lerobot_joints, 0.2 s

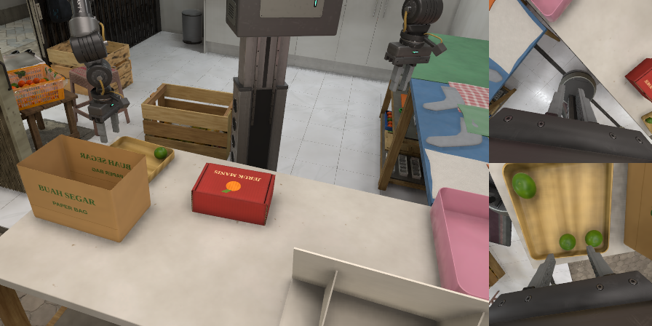R joints 67 98 -119 109 -38 -11 -146, 186 -603 879, 1 1 -100, 87 -50 1, 60. L joints 118 30 -121 121 -64 13 -1, 459 220 1122, 0 0 -100, 2 -100 0, 22. Torso joints 864. Base. Camera 1322 -484 1533, -79 24 -57, 25 97 6
{"right_j1.pos": 66.8, "right_j2.pos": 98.3, "right_j3.pos": -118.9, "right_j4.pos": 109.3, "right_j5.pos": -38.3, "right_j6.pos": -11.4, "right_j7.pos": -145.8, "right_grip.pos": 55, "left_j1.pos": 118.5, "left_j2.pos": 29.9, "left_j3.pos": -121.0, "left_j4.pos": 120.9, "left_j5.pos": -64.1, "left_j6.pos": 13.0, "left_j7.pos": -1.4, "left_grip.pos": 20, "t1.pos": 863.8, "forward.pos": 0.0, "left.pos": 0.0, "turn_left.pos": 0.0}

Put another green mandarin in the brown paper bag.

{"right_j1.pos": 65.1, "right_j2.pos": 96.9, "right_j3.pos": -121.2, "right_j4.pos": 108.6, "right_j5.pos": -34.9, "right_j6.pos": -12.3, "right_j7.pos": -145.5, "right_grip.pos": 55, "left_j1.pos": 118.5, "left_j2.pos": 29.9, "left_j3.pos": -121.0, "left_j4.pos": 121.0, "left_j5.pos": -64.1, "left_j6.pos": 13.0, "left_j7.pos": -1.3, "left_grip.pos": 20, "t1.pos": 863.9, "forward.pos": -0.1, "left.pos": 0.0, "turn_left.pos": 0.0}
